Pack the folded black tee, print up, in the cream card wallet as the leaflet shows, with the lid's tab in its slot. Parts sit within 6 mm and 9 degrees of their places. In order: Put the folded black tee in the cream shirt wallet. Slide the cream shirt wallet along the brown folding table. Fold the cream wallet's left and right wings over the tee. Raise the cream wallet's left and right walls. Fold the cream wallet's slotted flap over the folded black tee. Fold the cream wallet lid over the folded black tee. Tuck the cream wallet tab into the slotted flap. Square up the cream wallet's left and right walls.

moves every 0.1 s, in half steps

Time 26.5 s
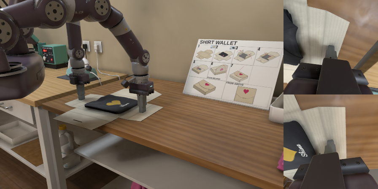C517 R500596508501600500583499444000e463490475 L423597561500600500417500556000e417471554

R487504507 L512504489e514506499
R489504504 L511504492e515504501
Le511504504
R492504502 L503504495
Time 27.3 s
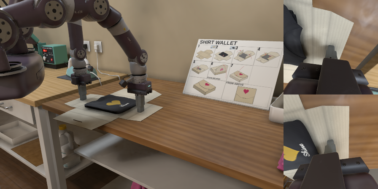C517 R499596509501600499583499444000e462490476 L425597560500600500417500556000e419471553

R536476474 L476478513
R554476465 L464478522
R557490460 L455490528
R555506458 L455506528
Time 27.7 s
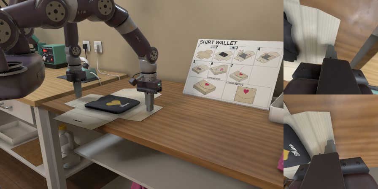C517 R510593502500600500583500444000e467490471 L417594565500600500417501556000e413467558

R548516464 L462518524
R528520478 L478520515
R509518492 L491514504
L498506500500502500500
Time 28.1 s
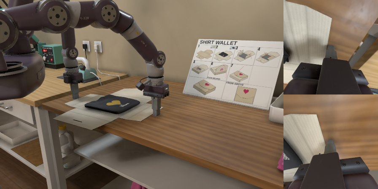C517 R515597498500600500583500444000e471496468 L414597567500600500417501556000e409470561

R498496498500500500500 L498502498500500500510
L500500500500500500505
hold
hold
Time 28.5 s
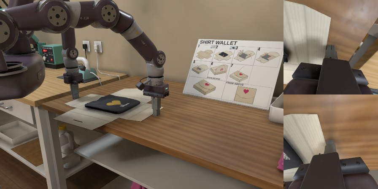C517 R515597498500600499583500444000e471496468 L413597568500600499417500556000e409471561

hold
hold
L500498498
R498500498502500500500 L502498500502500500500
R496500499
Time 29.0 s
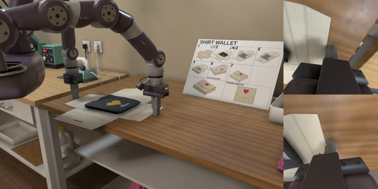C517 R515597498500600500583500444000e471495468 L414597568500600500417500556000e409471560

R494498499 L503498495
R494498499 L505498493
R496498499
hold
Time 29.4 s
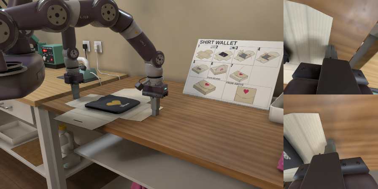C517 R514597498500600500583500444000e470495468 L415597567500600500417500556000e410471559

R498498498
hold
L500500498
R498500498
L502500498
R496500501 L503500495
R494500501 L505500495
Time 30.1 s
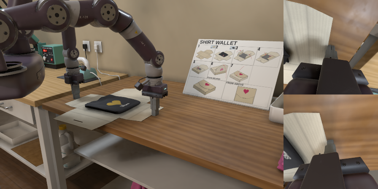C517 R514597499500600500583500444000e470495468 L415597567500600500417500556000e410471559

R494500501
hold
L501500496
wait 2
R496496501 L501498496
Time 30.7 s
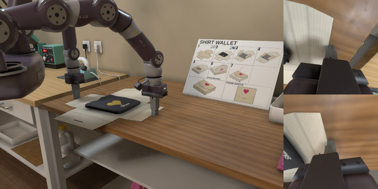C517 R513597499500600500583500444000e470495469 L415597567500600500417500556000e410471558

R496492501 L503494495
R494486501 L503486493500502500500
R492480502 L503478493
R488472502 L504472491500500498500
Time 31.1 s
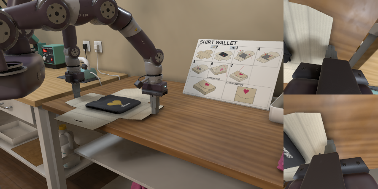C517 R514594499501600500583499444000e470493469 L416595567499600500418499557000e410469557

R487468505 L506470491
R489478504 L506480491
R490492502
hold
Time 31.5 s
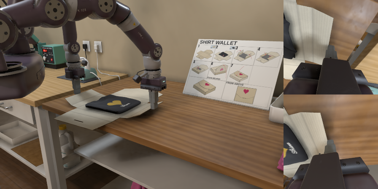C517 R513590500501600500583499444000e469488469 L417590566499600500417499556000e411464557

L501502494
R492500502 L503500493
R485488505 L510488488
R476476511 L519476482
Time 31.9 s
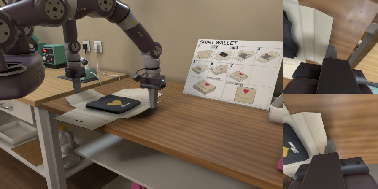C517 R512588500501600500583499444000e468487469 L418588565499600500417499556000e411463557

R465478519 L526478476
R460484522 L531486473
R451496528 L542498465
R447510531500500502500 L549510461
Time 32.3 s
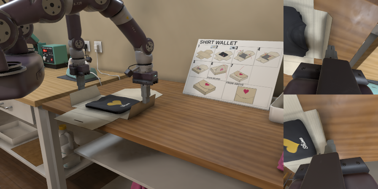C517 R503585506500600500583500444000e464482472 L425586560500600500417499556000e417459553

R449514533 L549516461
R449520529 L541522463
R458530523 L532532469
R470532514 L520534478
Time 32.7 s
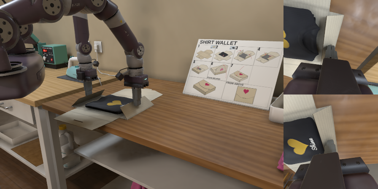C517 R495590512500600500583500444000e460484477 L434591554500600500418500557000e426464548

R500508498 L495510497
R527482480 L471482516
R550488463 L447490529
R555512458 L440514535
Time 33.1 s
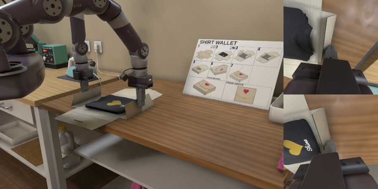C517 R501590507500600500583500444000e462484475 L427591558500600500417500556000e423464551

R535528472 L462528526
R511528492 L491526508
R494524501 L505520497
R491516504 L509512492
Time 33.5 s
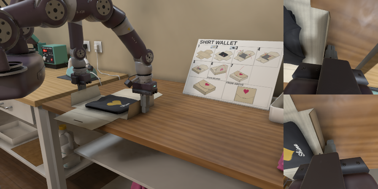C517 R503596506500600500583500444000e465490473 L425597560500600500418500557000e419470554

R489506506 L511506492
R487500507 L511500492
R487498505 L509498492
R491498504 L507498493
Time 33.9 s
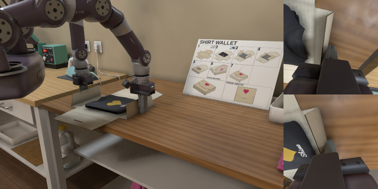C517 R501596507500600500583500444000e464491475 L427597559500600500418500557000e421471552

R494498501
L501498496
hold
hold
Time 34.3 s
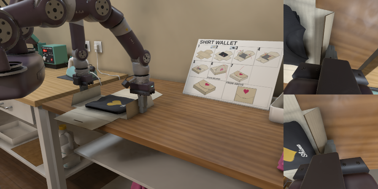C517 R501596507501600500583499444000e464491475 L428597558500600500418500557000e421471551

hold
R496496499 L501496496
R494492499 L501492496
R494486501 L503486495
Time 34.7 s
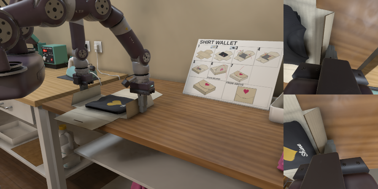C517 R501595507501600500583499444000e464490475 L428596558500600500418500557000e421470551

R490480502 L505480493
R487474505 L508474490
R481470508 L512470487
R474472513 L519472484
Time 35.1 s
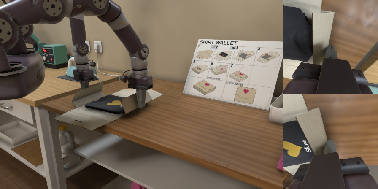C517 R499590509501600500583499444000e462485475 L430590557500600500418499557000e422465550

R471476516 L524478479
R465484519e489492506 L530486476e538486494
R463492520e489498504 L532494475e542494494
R463502520 L530502476e537502492
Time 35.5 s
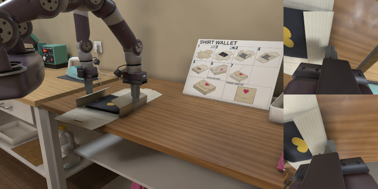C517 R493586513501600500583500444000e458482477 L436588553500600500418500557000e427461547

R467508517 L526506478
R470516514 L523510481
R478518511 L517512484
R490502502 L504500491
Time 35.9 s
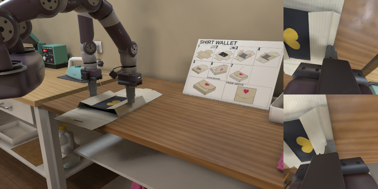C517 R488589516500600500583500444000e456483480 L441589549500600500418500557000e432463544

R505486493 L492486502
R512476489 L485476507
R512474489 L483476507
R507482493 L488484502
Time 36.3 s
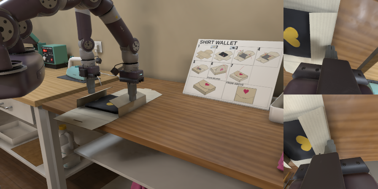C517 R491585515500600500583500444000e456480478 L438585551500600500418500557000e430459545

hold
L498500498
hold
hold
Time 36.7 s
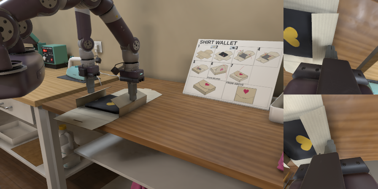C517 R491584514500600500583500444000e456480478 L438585551500600500418500557000e430459546

hold
R518498468500486500500 L481498526500484500514
R533496440500470500500 L469496557500470500500
R516498427500464500500 L484498571500462500500
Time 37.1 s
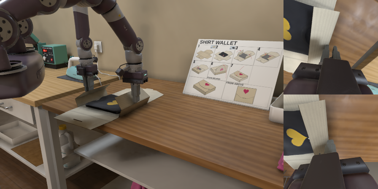C517 R495584507500600500590500455000e459478475 L434585559500600500411500545014e427459550

R488500429500462500500 L512500571500462500486
R471502426500462500500 L529502574500462500500
R467502427500464498500 L533502571502464500500
R465504429500464498500 L534502569502462500500
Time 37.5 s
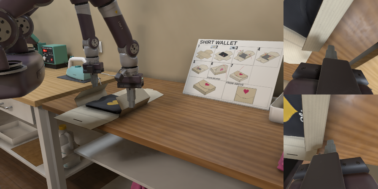C517 R489585492501600501598499481000e459471468 L440586574500600500402500519000e425462558

R464504432498462500500 L537504562502462500500
R459504441498462500500 L540504545502464500500
R457504450500464498500 L546504523502464500500
R453504459500464498500 L551504500502462500500
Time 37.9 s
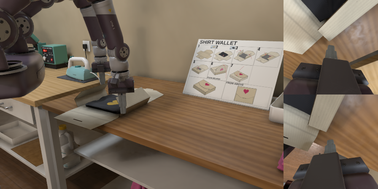C517 R481587481501600501600499508000e458466464 L449587583500600500400500491000e427467561

R450504465500464498500 L555504481502462500500
R447506472500464498500 L558504466500464498500
R448506476502464498500 L559506457500464498500
R447506478502462498500 L561504457500464498500
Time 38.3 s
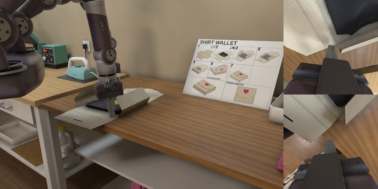C517 R470588475503600502594496534000e455464463 L462589576500600500406500465000e434470556

R445506479502462498500e475498499 L560504455500464498500e521510483
R445504481502464498500e484500499 L560504455500462498500e532520467
R445504481502464498500 L560506455500462500500
R445506479501464496500 L560504455500464500500
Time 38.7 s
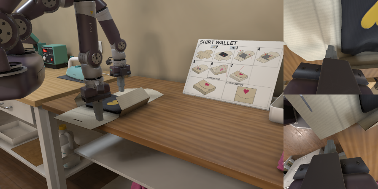C517 R459589472504600504581494558000e450463464 L475590567499600500419500441000e441474549

R445506479501464496500 L560506455500464498500
R445504479502464498500 L560506455500462498500
R443508481500464498500 L560508455500464498500
R437522492502468498500 L561516451500470500500
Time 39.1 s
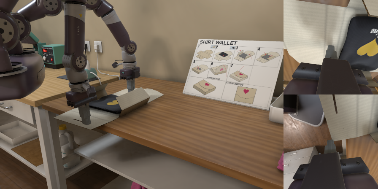C517 R447591468506600506563492577000e445464466 L488592558500600500437500422000e448479542

R436536505502476500500 L561526449500478498500
R457540509 L538528464500488498500
R485536505500496502500 L513522485
R498520500 L500512498
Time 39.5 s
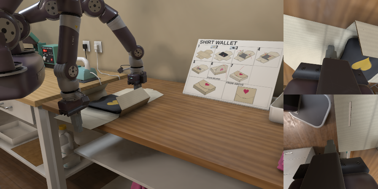C517 R440599470505600507556492582000e441473473 L495597552500600500444500417000e452487537

R500506498
L498506500500500500500
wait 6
R500500500
hold
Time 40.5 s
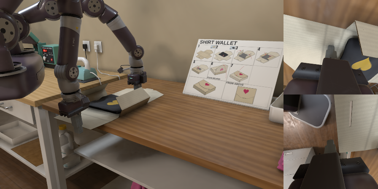C517 R440600470505600507556492582000e442474473 L495597552500600500444500417000e452487537

hold
hold
R495500513502504500500 L498508498
R491502524502506500500 L498510498
R497500527
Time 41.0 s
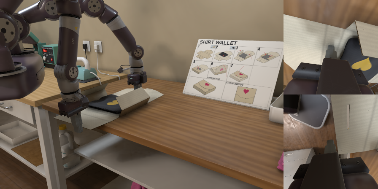C517 R439600472505600508558491581000e440474475 L495597552500600500444500417000e452487537

R508500521500502500500
R508498511
hold
hold
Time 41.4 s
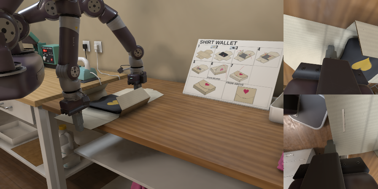C517 R440600475505600507559492580000e440474475 L495597552500600501444501417000e452487537

hold
R505474505
R508446509 L498510498
R511426516
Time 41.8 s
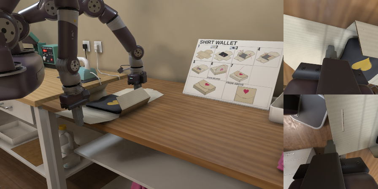C517 R441593475505600507559492580000e439468473 L495597552500600501444501417000e452487537

R517420525
R523422534
R528430539
R536440546
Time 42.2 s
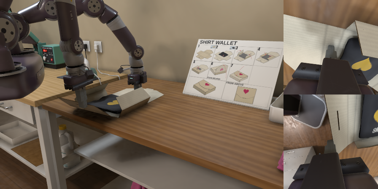C517 R445577482505600507559492581000e435454467 L495597552500600501444501417000e452487537

R539450551e498468492 Le498508502
R543460559
R545470560
R545478560
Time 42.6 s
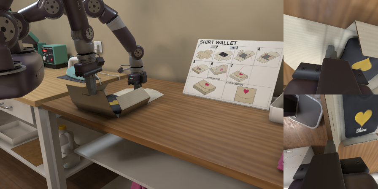C517 R452570491505600507559492580000e435449466 L495597552500600501444501417000e452487537

R542484557502500500530
R524504536507500496500
R503522514513500491540
R492530502514500489532
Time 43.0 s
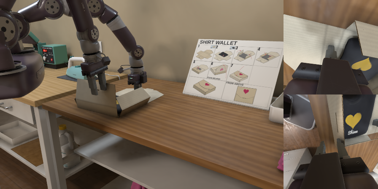C517 R457571499508599512558485580055e436451468 L495597552500600501444501417000e452487537

R492530500514502491537
R490532502515502493500
R491536504515500493517
R489540508513500491500
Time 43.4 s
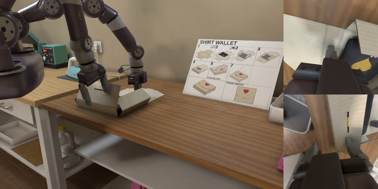C517 R456577500514597522558474577093e436455470 L495597552500600501444501417000e452488537

R491538516514498491500
R489546527519498492500
R491548535523498493474
R501534536521498494500
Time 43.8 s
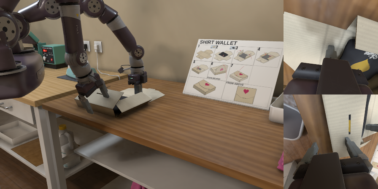C517 R455586506522590537556457571076e436465475 L495597552500600501444501417000e452487537

R510514531515498495460
R511504522502498500482
R507498517489498506484
R507498513482498510500
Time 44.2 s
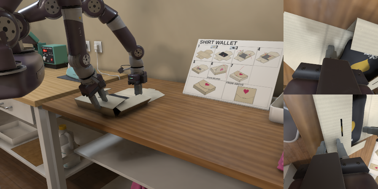C517 R457587510522590538555456571037e437467477 L495597552501600501444501417000e452487537

R509498513482498510500
R509500514487500507500
R509502513 L493508497
L499498496498504500500
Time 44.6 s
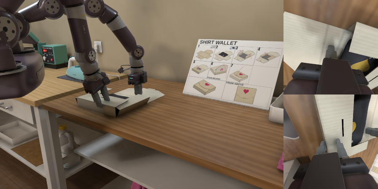C517 R459587513518594529557466575037e438467478 L495597552501600501443501418000e452487537

R498500500 L508488500500506500500
R498500498 L522474530509506494500
L534468565516502489500
L538476588520500486500
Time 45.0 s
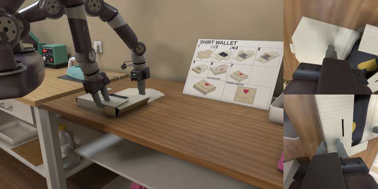C517 R459587513518594530557465575037e438467478 L501592561506600508441509420000e451486538

L536490597518500486500
L536496599518500486500
L536498599518500488500
L536496599520500488500
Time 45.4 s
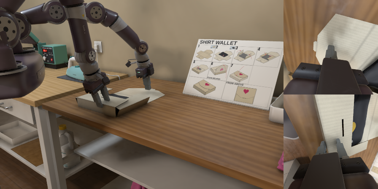C517 R459587513518594530557465575037e438467478 L509592581514597519443524422000e450493545

L536496597520500486500
L533506591518500486500
L528516580516500489500
L516520548
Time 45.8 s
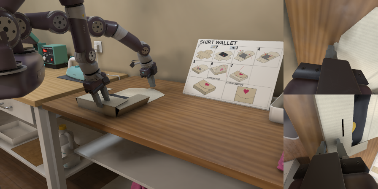C517 R459587513518594530557465575037e438467478 L515594599521593529445536425000e449508551

L506516517
L500512502
L500510498
hold
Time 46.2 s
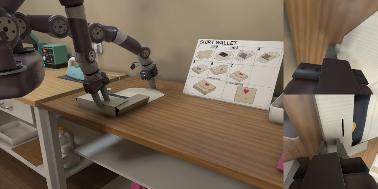C517 R459587513518594530557465575037e438467478 L516596600522593530445537425000e448515551

hold
hold
L509500492502506498500
L515498485502510498500
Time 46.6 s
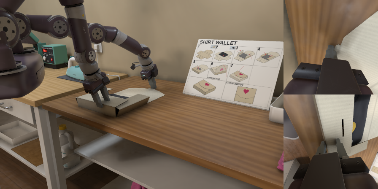C517 R459587513518594530557465575037e438467478 L517596600523592530444538427000e448515551

L511498485500508500500
L500500490
L494500491
L492500489
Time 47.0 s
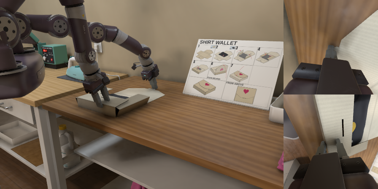C517 R459587513518594530557465575037e438467478 L518596598524592530442538428000e449514550

L492500489
hold
hold
hold
L492500491
